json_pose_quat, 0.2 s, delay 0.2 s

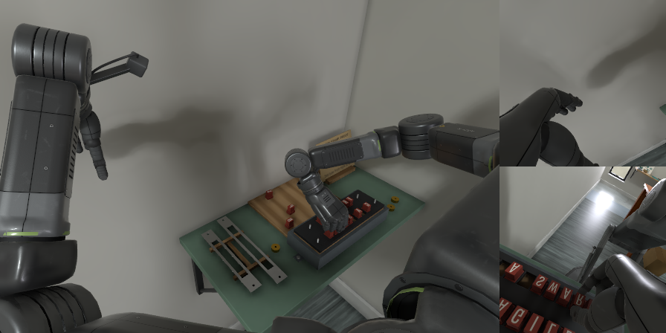R 369 -223 80, -2 -24 -97, -100 1 2, 6, tips 15 31 124, 16 60 125, 7 45 62, -10 43 56, -22 42 51. L 557 289 413, 0 0 -100, -100 0 0, 96, tips 15 12 123, 21 -106 124, 4 -106 125, -13 -107 122, -28 -104 102. Base. Camera 18 349 704, 66 -51 -56, -61 -79 0
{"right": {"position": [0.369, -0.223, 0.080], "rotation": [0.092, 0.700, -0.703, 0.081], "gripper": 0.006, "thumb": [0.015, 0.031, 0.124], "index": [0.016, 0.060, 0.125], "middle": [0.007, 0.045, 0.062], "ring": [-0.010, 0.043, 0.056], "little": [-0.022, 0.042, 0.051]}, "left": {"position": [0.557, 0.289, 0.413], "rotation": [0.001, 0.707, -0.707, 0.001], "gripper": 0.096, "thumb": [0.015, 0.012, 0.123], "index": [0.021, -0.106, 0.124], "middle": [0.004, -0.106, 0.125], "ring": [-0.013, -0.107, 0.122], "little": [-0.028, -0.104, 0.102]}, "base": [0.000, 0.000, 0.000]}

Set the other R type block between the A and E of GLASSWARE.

{"right": {"position": [0.369, -0.223, 0.076], "rotation": [0.094, 0.700, -0.703, 0.083], "gripper": 0.000, "thumb": [0.017, 0.045, 0.119], "index": [0.018, 0.047, 0.121], "middle": [0.006, 0.045, 0.063], "ring": [-0.010, 0.043, 0.055], "little": [-0.021, 0.042, 0.051]}, "left": {"position": [0.555, 0.288, 0.414]}}
